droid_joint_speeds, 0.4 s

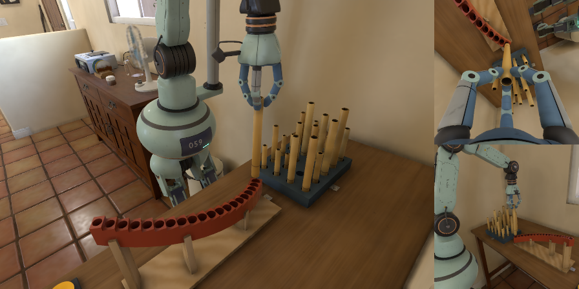R joints 4 5 107 1 61 -130, 411 -29 301, -1 0 -100, -58 81 0, 15, tips 0 -15 145, 13 8 145, -14 8 146. Torso joints 287. Base. Camera 780 -421 520, -69 50 -52, 62 79 -7

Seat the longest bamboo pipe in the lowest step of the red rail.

[0.00, 0.03, 0.06, 0.01, -0.11, -0.01, 1.00, 0.000, 0.000, 0.000, 0.000, 0.000, 0.000, 0.000, 0.000, 0.000, 0.000, 0.000, 0.000, 0.000]
